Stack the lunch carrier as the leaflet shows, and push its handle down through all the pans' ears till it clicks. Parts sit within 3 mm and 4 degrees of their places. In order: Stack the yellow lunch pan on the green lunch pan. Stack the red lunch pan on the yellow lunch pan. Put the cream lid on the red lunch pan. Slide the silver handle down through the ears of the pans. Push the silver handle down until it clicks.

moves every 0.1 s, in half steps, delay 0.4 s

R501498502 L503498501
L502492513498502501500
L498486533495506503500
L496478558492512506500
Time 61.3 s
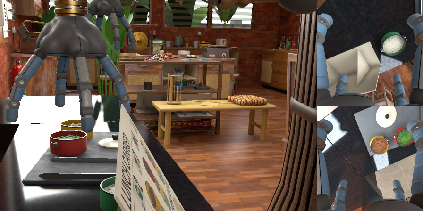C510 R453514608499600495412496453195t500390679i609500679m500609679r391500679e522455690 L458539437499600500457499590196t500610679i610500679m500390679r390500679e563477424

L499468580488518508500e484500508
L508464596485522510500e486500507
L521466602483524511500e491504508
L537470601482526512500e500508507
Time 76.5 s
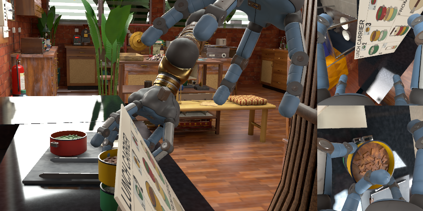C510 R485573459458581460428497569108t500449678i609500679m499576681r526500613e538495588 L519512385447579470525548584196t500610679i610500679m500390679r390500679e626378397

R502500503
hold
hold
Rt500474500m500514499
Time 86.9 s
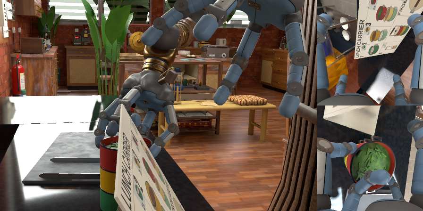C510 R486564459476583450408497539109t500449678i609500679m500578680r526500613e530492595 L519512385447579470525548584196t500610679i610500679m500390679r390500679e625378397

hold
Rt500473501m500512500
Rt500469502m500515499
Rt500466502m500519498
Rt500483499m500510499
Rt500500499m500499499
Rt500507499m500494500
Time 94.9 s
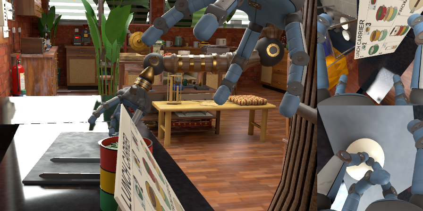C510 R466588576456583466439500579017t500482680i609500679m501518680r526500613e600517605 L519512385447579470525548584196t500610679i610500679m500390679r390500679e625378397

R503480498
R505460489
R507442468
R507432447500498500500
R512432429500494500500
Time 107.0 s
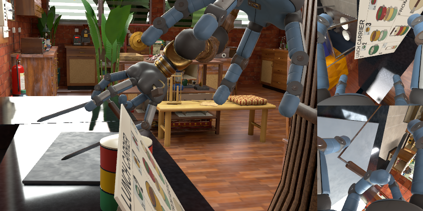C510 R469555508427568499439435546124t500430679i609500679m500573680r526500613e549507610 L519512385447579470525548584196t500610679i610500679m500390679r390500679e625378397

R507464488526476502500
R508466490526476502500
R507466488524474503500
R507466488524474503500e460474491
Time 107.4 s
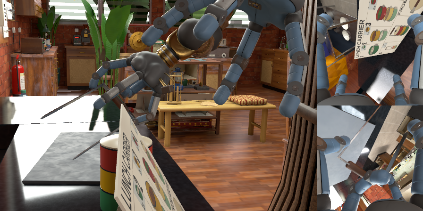C510 R470548505425567498434427519124t500430679i609500679m500573680r526500613e543504609 L519512385447579470525548584196t500610679i610500679m500390679r390500679e625378397

R508466487527476504500
R507466486527476504500
R507466486526476502500
R509466484526474502500
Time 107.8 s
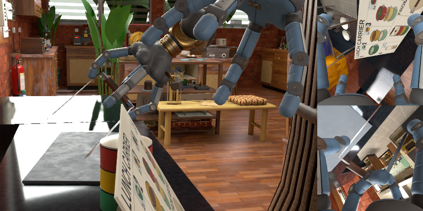C510 R471541502425566496435425492124t500430679i609500679m500573680r526500613e536500609 L519512385447579470525548584196t500610679i610500679m500390679r390500679e625378397

R509468484526474502500
R508468483526474502500
R509468482527476504500
R509468482527476504500e464462476
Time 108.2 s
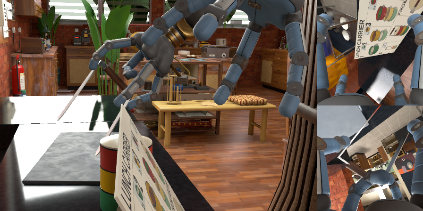C510 R472534498424565495440428465124t500430679i609500679m500573680r526500613e529494606 L519512385447579470525548584196t500610679i610500679m500390679r390500679e626378397

R511468480526474502500e464460476
R509468482526474502500e467462476
R510470479526476502500
R510470476526476502500
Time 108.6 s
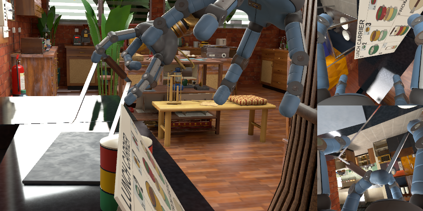C510 R474527494424565493451436440124t500430679i609500679m500573680r526500613e522487603 L519512385447579470525549584196t500610679i610500679m500390679r390500679e626378397

R512470475526474502500
R512470475526474502500
R512470475524474503500
R514472474524474503500
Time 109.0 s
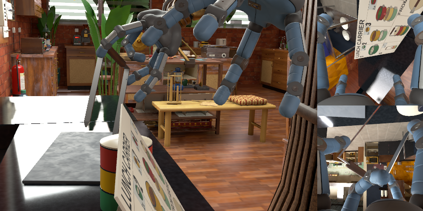C510 R476521489424565491466450420124t500430679i609500679m500573680r526500613e515480598 L519512385447579470525549584196t500610679i610500679m500390679r390500679e626378397

R514472471526474502500e480454460
R513472469526476502500
R515474465526476502500
R516478463526474502500
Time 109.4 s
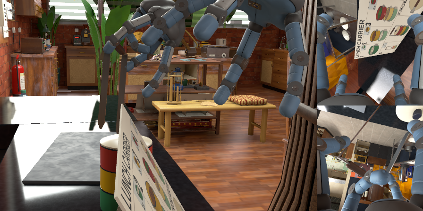C510 R478515483425565489484466407124t500430679i609500679m501573680r526500613e511472592 L519512385447579470525548584196t500610679i610500679m500390679r390500679e626378397

R516480460526474502500
R518484459524476503500
R522498451514486503500
R523514445e524488440
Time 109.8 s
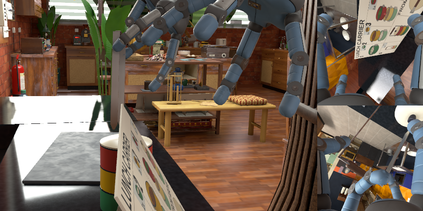C510 R481510475426566488503486401124t500430679i609500679m501573680r526500613e508462584 L519512385447579470525548584196t500610679i610500679m500390679r390500679e626378397

R517524462500498500500
R507524486
R503516501
hold
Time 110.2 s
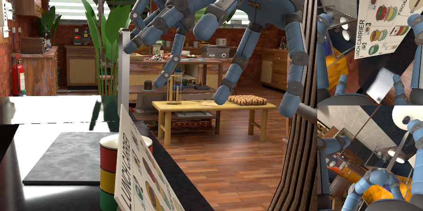C510 R484509464427567488517500401124t500430679i609500679m501573680r526500613e510457572 L519512385447579470525549584196t500610679i610500679m500390679r390500679e626378397

hold
hold
R502508503497500499500
R503518505497498499500
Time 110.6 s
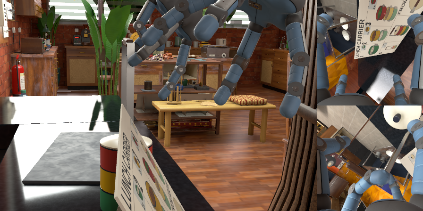C510 R486514460427567487517500402124t500430679i609500679m501574680r526500613e512458571 L519512385447579470525548584196t500610679i610500679m500390679r390500679e626378397

R502522506
R501520504
R502520503
R504522502
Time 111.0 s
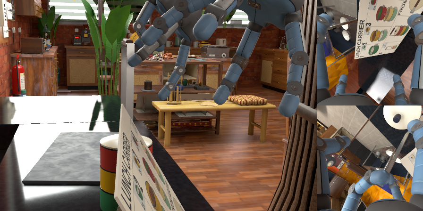C510 R486515461427567486518499402124t500430679i609500679m501574680r526500613e512460572 L519512385447579470525548584196t500610679i610500679m500390679r390500679e626378397

R504526502
R502530503
R502542503e513510494
R502552503e516512492
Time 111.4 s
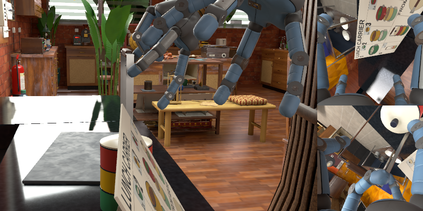C510 R485520461427567486518499402124t500430679i609500679m501574680r526500613e513462572 L519512385447579470525548584196t500610679i610500679m500390679r390500679e626378397

R502558503e519518492
R504558502e520520491
R504556502e522520490
R502550503e520516491
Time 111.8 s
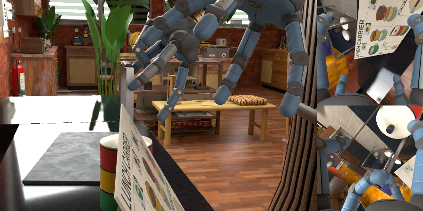C510 R485529461427567486518499402124t500430679i609500679m501574680r526500613e516465572 L519512385447579470525548584196t500610679i610500679m500390679r390500679e626378397

R502542503e518512490
R505534504
R504524502
R502516503
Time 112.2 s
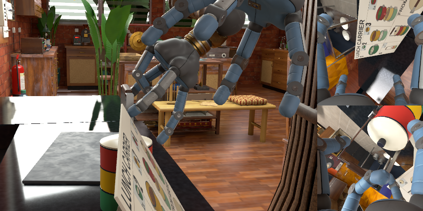C510 R485542461427567486518499402124t500430679i609500679m501574680r526500613e520469571 L519512385447579470525548584196t500610679i610500679m500390679r390500679e626378397

hold
hold
hold
Rt500485500m500509500
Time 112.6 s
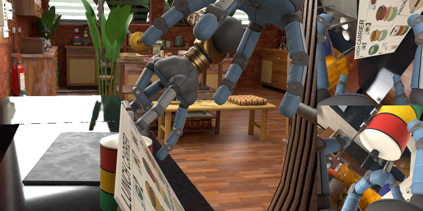C510 R485550461427567486518499402124t500430679i609500679m501574680r526500613e522472570 L519512385447579470525548584196t500610679i610500679m500390679r390500679e626378397

Rt500474498m500516499
Rt500469496m500520498
R501498502t500486498m500512499
Rt500506501m500499500
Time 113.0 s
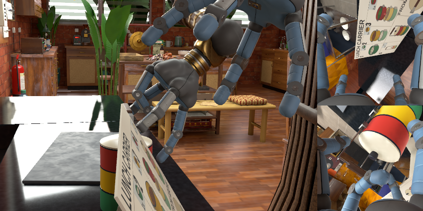C510 R485550461427567486518499402125t500429679i609500679m500574680r526500613e522472570 L519512385447579470525548584196t500610679i610500679m500390679r390500679e626378397

Rt500514503m500492501
R502498503t500512502m500492500
hold
hold
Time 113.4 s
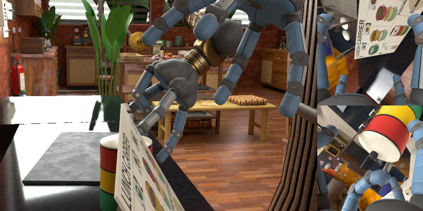C510 R485550461427567486518499402165t500405677i609500679m500590679r526500613e522472570 L519512385447579470525548584196t500610679i610500679m500390679r390500679e626378397

Rt500501500
hold
hold
R504486502502498499500
R507474503504494499500
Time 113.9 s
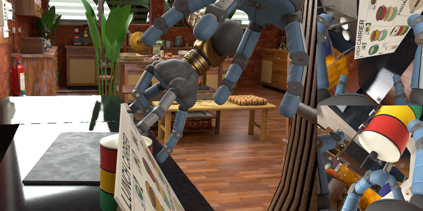C510 R485550461427567486518499402145t500417679i609500679m500582679r526500613e522472570 L519512385447579470525548584196t500610679i610500679m500390679r390500679e626378397

R505472504512486499500
R504478502519480499500
R501480502523476499500
R501484502525474498500
R501482502525474498500e480466492
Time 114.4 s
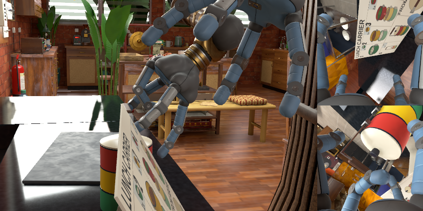C510 R486546461428568485524503403145t500417679i609500679m500582679r526500613e520470571 L519512385447579470525548584196t500610679i610500679m500390679r390500679e626378397

R501484502523474499500
R501482502523474499500
R501484502525474498500
R501484502525474498500
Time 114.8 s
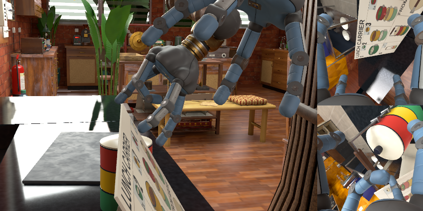C510 R486543461432572484542520411145t500417679i609500679m500582679r526500613e515464571 L519512385447579470525548584196t500610679i610500679m500390679r390500679e626378397

R499484503523474499500
R499484503523474499500
R498484501526474499500
R500486500526474499500
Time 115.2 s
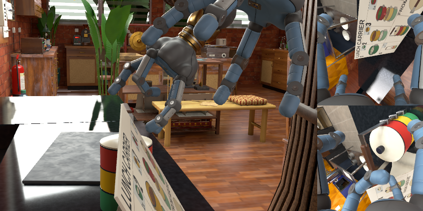C510 R486540461436575484559535427145t500417679i609500679m500582679r526500613e512458571 L519512385447579470525549584196t500610679i610500679m500390679r390500679e626378397

R500484500523474499500
R500484500523474499500e495466482
R498484501525474498500
R498484501525474498500
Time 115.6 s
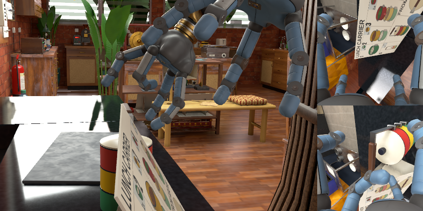C510 R485538461439578486572547448145t500417679i609500679m500582679r526500613e509452569 L519512385447579470525549584196t500610679i610500679m500390679r390500679e626378397

R500482500523474499500
R498484501523476499500
R498484501523476499500
R499484503521478498500
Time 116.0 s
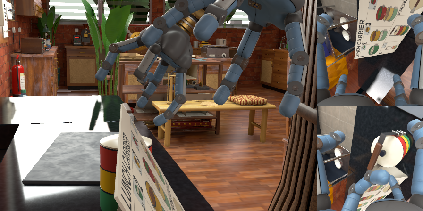C510 R485535460443581489580553473145t500417679i609500679m500582679r526500613e508445566 L519512385447579470525549584196t500610679i610500679m500390679r390500679e626378397

R499484503519482499500
R499488503514486500500
R501492502507490500500
hold
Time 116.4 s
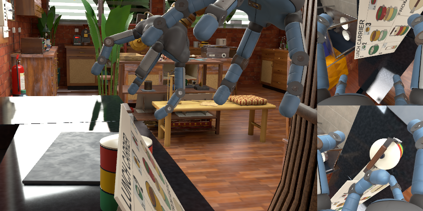C510 R484532460445583493584555497145t500417679i609500679m500582679r526500613e507440564 L519512385447579470525548584196t500610679i610500679m500390679r390500679e626378397

R501496502500500500500
hold
hold
Rt500501501r500500501
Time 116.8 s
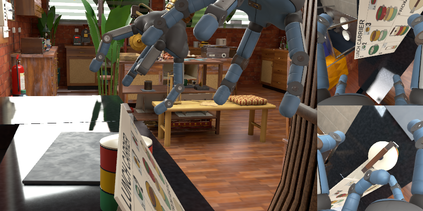C510 R484530460446584495583554508145t500417679i609500679m500582679r526500613e507438563 L519512385447579470525548584196t500610679i610500679m500390679r390500679e626378397

Rt500517505i490501504m500494504r500500513
Rt500546507i469502511m499480509r488501544
Rt500573500i442504512m499460511r461503566
Rt500587481i430504506m499454507r447503561
Rt500570473i450503502m499466502r461503533
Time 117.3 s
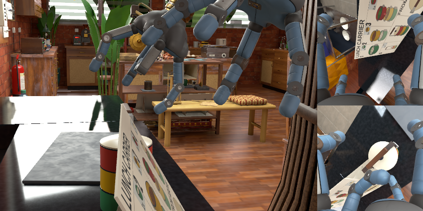C510 R484530460446584495584554508141t500421680i608500679m500582680r526500615e507438562 L519512385447579470525548584196t500610679i610500679m500390679r390500679e626378397

Rt500538480m500480499r478501511
Rt500513491i497501500m500497500r492498503
Rt500501500i498500497m500498497r498499498
Rt500497503i493498483m500493482r501498483
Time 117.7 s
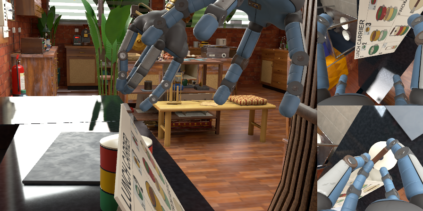C510 R484530460446584495584554508011t500510673i543504691m499540691r481505685e507438562 L519512385447579470525548584196t500610679i610500679m500390679r390500679e626378397

Rt500483512i491496459m501494459r497497461
Rt500477514i501495448m501500449r492497451
Rt500478514i504497458m501501456r486498465
Ri509499483m500499475r489499484
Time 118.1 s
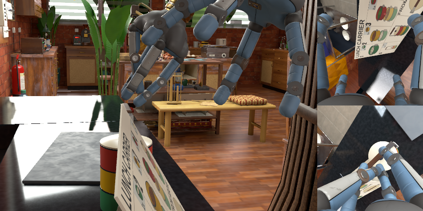C510 R484530460446584495584554508000t500523664i532505687m499530686r479503683e507438562 L519512385447579470525548584196t500610679i610500679m500390679r390500679e626378397

Rt500494503i506500497m500506496
Ri505500498m500503497r496500496
R502502503
R502514503i501500497r498500497
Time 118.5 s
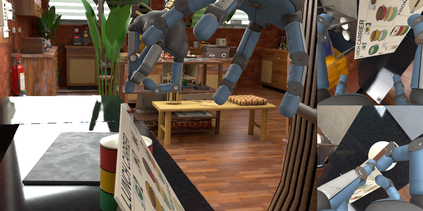C510 R484530460446584495584554508009t500503678i529500634m500531635r470500636e507438562 L519512385447579470525548584196t500610679i610500679m500390679r390500679e626378397

R501526504
R502528503e513508487
R502522503500500500500e513508487
R502516503
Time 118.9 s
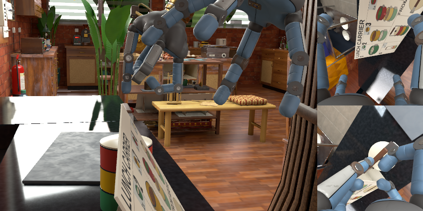C510 R484532460446584495584554508014t500500679i534500633m500534633r466500632e508439562 L519512385447579470525548584196t500610679i610500679m500390679r390500679e626378397

R504514502
R504510502
R504510502
R504512502
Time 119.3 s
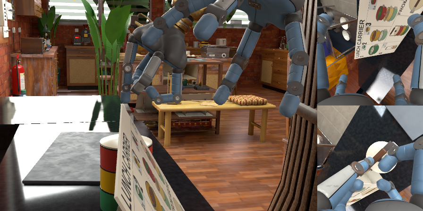C510 R484537460446584495584554508014t500500679i534500632m500534632r466500632e509441561 L519512385447579470525548584196t500610679i610500679m500390679r390500679e626378397

R505516504t500501499
R505518504
R504520502
R502520503t500503498
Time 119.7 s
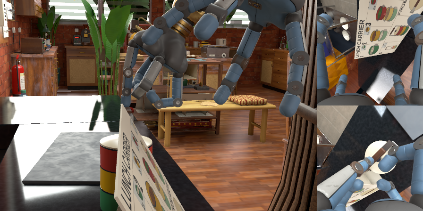C510 R484538460445584495583555507015t500499680i534500632m500534632r466500632e510442561 L519512385447579470525549584196t500610679i610500679m500390679r390500679e626378397

Rt500504498
hold
hold
R505502504t500504498
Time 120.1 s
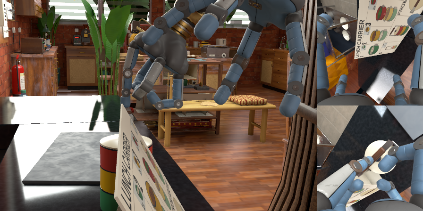C510 R484539460445583495583555507016t500498679i534500632m500534632r466500632e510442561 L519512385447579470525549584196t500610679i610500679m500390679r390500679e625378396

R508482504t500505498
R518452505t500506497
R531426506t500503498e484458501
R544418508t500498501
R554424509
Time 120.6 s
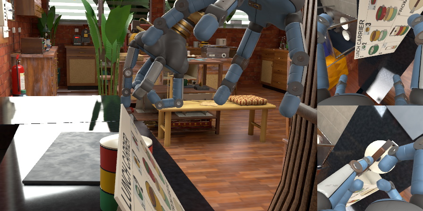C510 R484538460446584495583555508015t500500679i534500632m500534632r466500632e510442561 L519512385447579470525548584196t500610679i610500679m500390679r390500679e625378397

R556440508
R549456505
R539472505
R528482502
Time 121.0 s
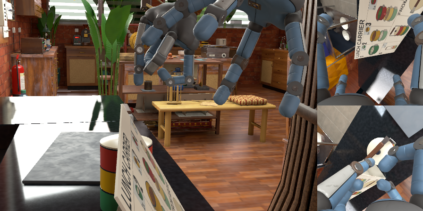C510 R493522461446584494583555508013t500501678i534500632m500534632r466500632e506434563 L519512385447579470525549584196t500610679i610500679m500390679r390500679e626378397

R515490504
hold
R502498503
hold
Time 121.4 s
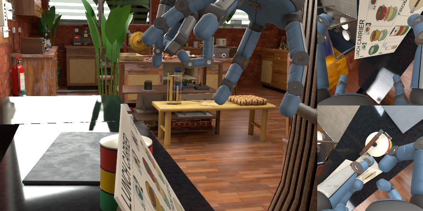C510 R501515462446584495584554508014t500500679i534500632m500534632r466500632e506431562 L519512385447579470525548584196t500610679i610500679m500390679r390500679e626378397

Rt500499500r500500501
Rt500483506i504500513m500505513r496500513
Rt500448513i524500537m500524537r476500537
Rt500420509i556500546m500556546r445500546
Rt500412495i569500532m500569532r431500532
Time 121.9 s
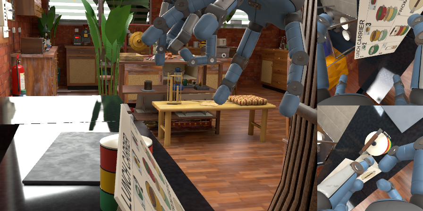C510 R502515462446584495584554508014t500500679i534500632m500534632r466500632e506431562 L519512385447579470525549584196t500610679i610500679m500390679r390500679e626378397

hold
Rt500466489i528500499m500528499r472500499
hold
hold
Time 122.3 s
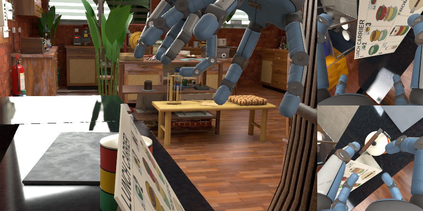C510 R502515462446584495584554508138t500424690i582500680m500582680r418500680e506431562 L519512385447579470525548584196t500610679i610500679m500390679r390500679e626378397

Rm500501500
hold
hold
hold
